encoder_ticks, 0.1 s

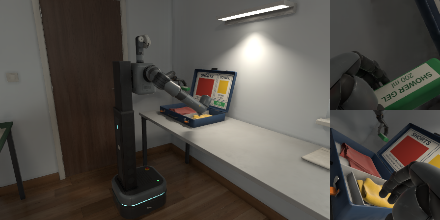R joints -52 78 13 101 -20 53 66, 364 -403 159, 25 36 -90, 53 73 43, 39, tips 17 19 123, 26 75 125, 6 75 124, -15 75 121. L joints 43 33 2 65 47 -58 -6, 774 374 230, 26 -24 -94, -96 6 -28, 44, tips 17 -16 124, 26 -77 124, 6 -76 125, -15 -76 121. Torso joints 709. Base. Camera -612 -1503 561, 50 83 -26, 86 -51 0
1456,2938,2201,3198,1820,2653,2804,39,17,19,123,26,75,125,6,75,124,-15,75,121,2532,2425,2069,2784,2585,1385,1978,44,17,-16,124,26,-77,124,6,-76,125,-15,-76,121,709,0,0,2048

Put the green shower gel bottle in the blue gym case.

1453,2937,2204,3199,1820,2654,2804,40,17,19,123,26,75,125,6,74,125,-16,76,121,2505,2424,2072,2830,2574,1373,1999,29,19,-46,117,25,-61,121,6,-67,122,-15,-72,120,709,0,0,2048
